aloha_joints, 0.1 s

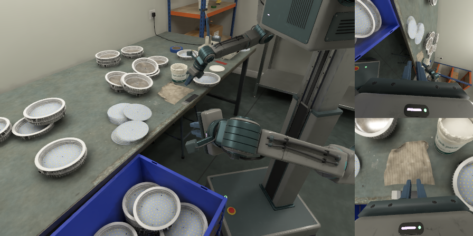R joints -31 35 117 5 -65 -112, 339 -450 831, 39 -29 -87, -70 -71 -8, 14. L joints -3 22 115 75 -80 -151, 462 171 1003, 24 -83 -51, 10 -50 86, 12. Torso joints 880. Camera 607 657 1412, -15 -79 -59, -98 19 -1
[-0.045, 0.385, 2.011, 1.315, -1.401, -2.633, 0.11, -0.546, 0.605, 2.045, 0.080, -1.131, -1.950, 0.12, 0.880]

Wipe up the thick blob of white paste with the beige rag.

[-0.045, 0.385, 2.011, 1.315, -1.401, -2.633, 0.11, -0.464, 0.384, 2.078, -0.199, -1.232, -2.076, 0.12, 0.880]
